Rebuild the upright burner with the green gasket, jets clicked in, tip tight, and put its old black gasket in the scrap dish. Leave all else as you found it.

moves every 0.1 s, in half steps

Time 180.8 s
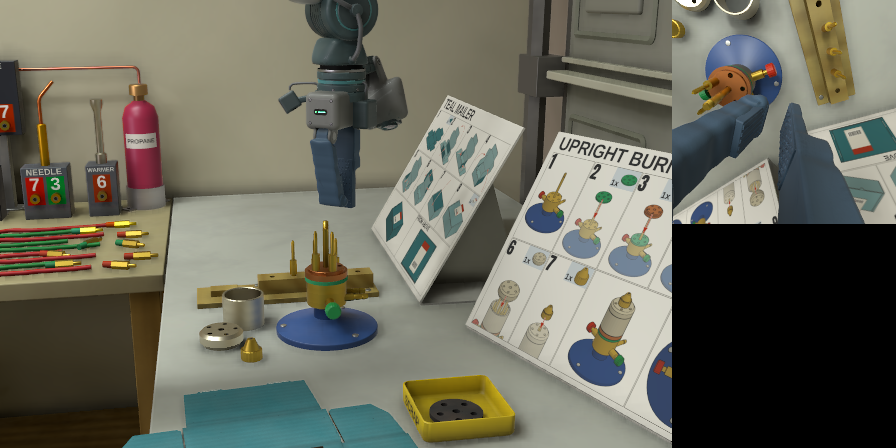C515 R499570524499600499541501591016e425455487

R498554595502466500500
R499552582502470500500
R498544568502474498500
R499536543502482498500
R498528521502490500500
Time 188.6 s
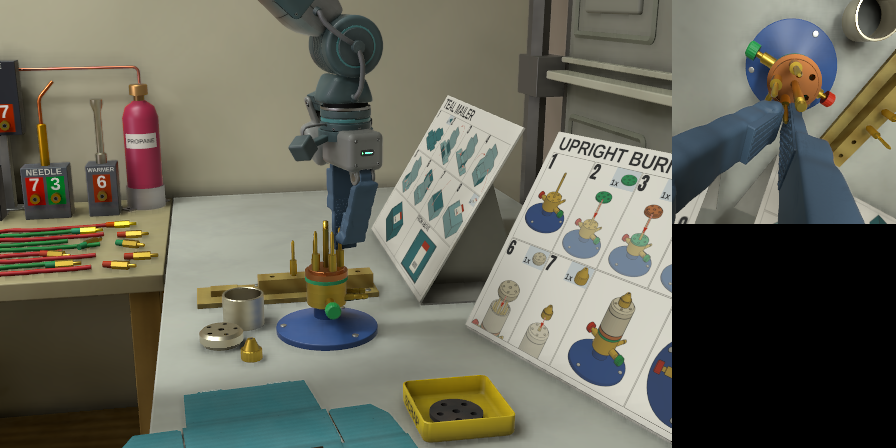C515 R501579507500600500457500590003e430458481

R496498501
R496494501
R496492501
hold
hold
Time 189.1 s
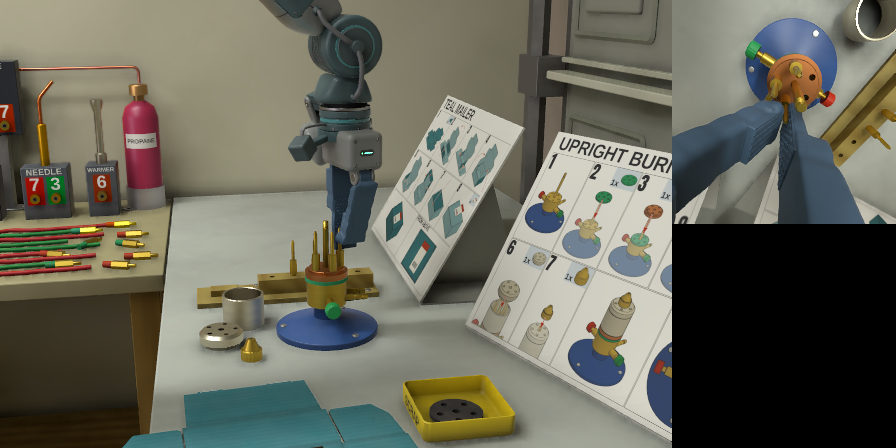C515 R501579507500600500457500590003e429456481

R498492500500500498510
hold
hold
hold
hold
hold
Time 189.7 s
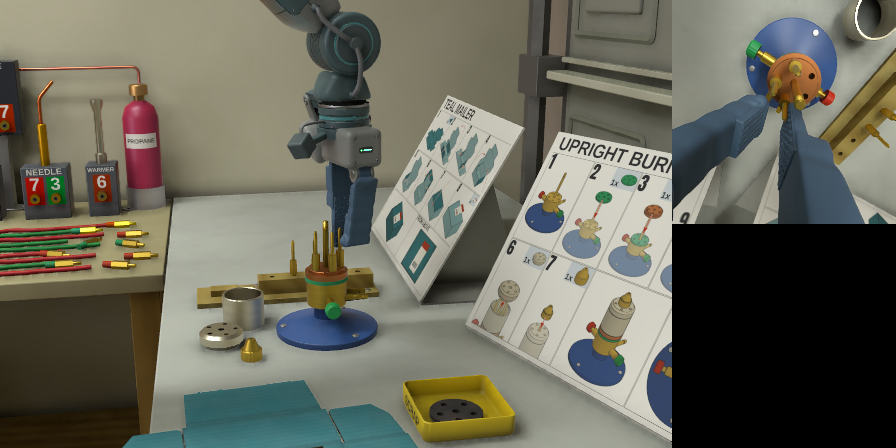C515 R501578507501600500457500590016e429456481

hold
R496482501
R495466503
R495456505500498500500
R492464512500494500500
R487484535500484500500
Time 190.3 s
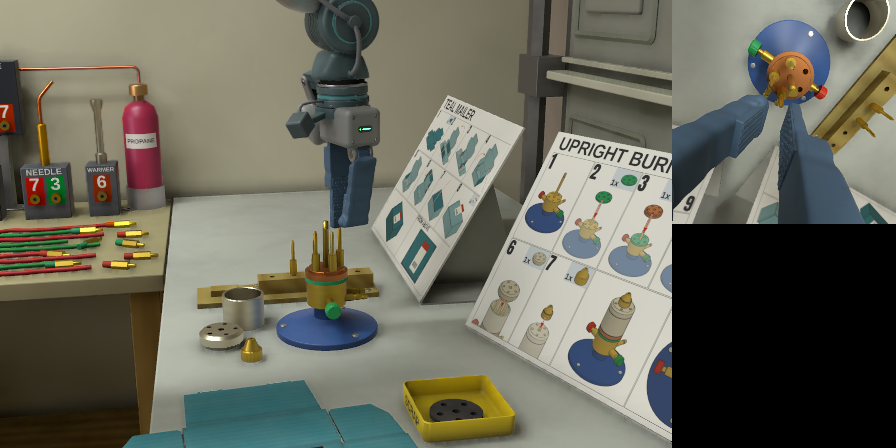C515 R500571508501600500455500589016e426452480

R478502562500474500500
R473514583498466500500
R469518594500462500500
R467520597500460502500
R466520591500460502500
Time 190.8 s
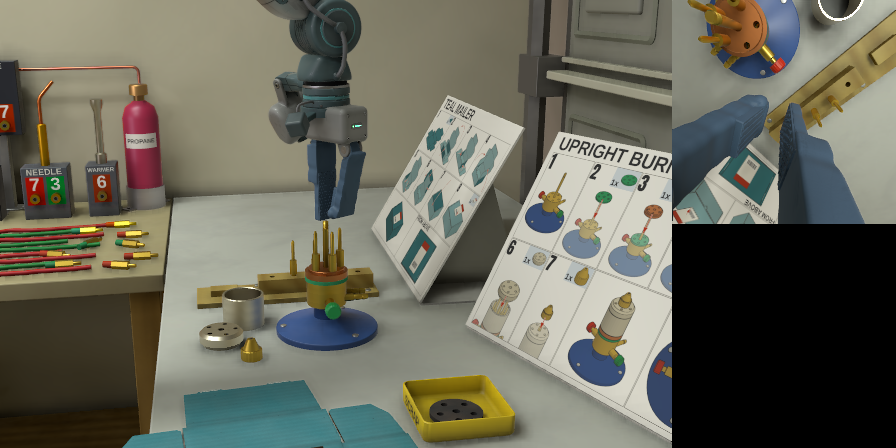C515 R494575529500600499430500572016e424457492

R471526578500466500500
R478532560502472500500
R487534535502480500500
R495530515502488500500
R498518502
